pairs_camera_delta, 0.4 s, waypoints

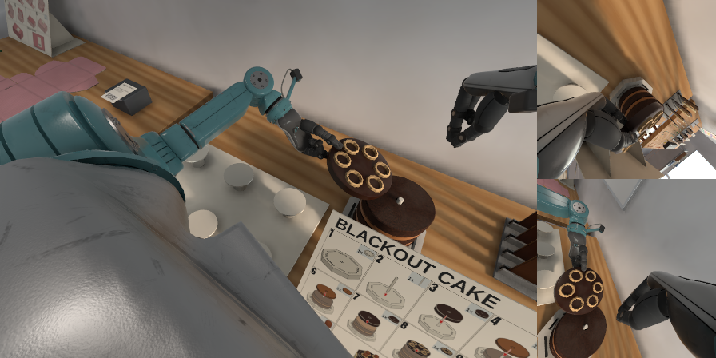R 295 -66 416, 0 61 79, -5 -79 61, 0, tips 14 41 124, 17 52 126, 7 43 69. L 148 -68 580, 79 38 -47, -11 -67 -73, 2, tips 16 -40 124, 15 -70 126, 6 -45 63. Base. Head 52 52. Camera 1484, 0 -61 -79

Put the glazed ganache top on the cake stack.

R: position x=+0 y=+0 z=+0 rotation rx=+0.0 ry=-0.1 rz=+0.0 thumb thumb_x=+1 thumb_y=+5 thumb_z=-1 index index_x=+1 index_y=-3 index_z=-1 middle middle_x=+0 middle_y=+0 middle_z=+0 | L: position x=+100 y=+10 z=-26 rotation rx=-0.5 ry=+15.2 rz=+18.1 grip=-2 thumb thumb_x=+0 thumb_y=-12 thumb_z=-4 index index_x=+2 index_y=+17 index_z=-4 middle middle_x=+0 middle_y=+0 middle_z=+0
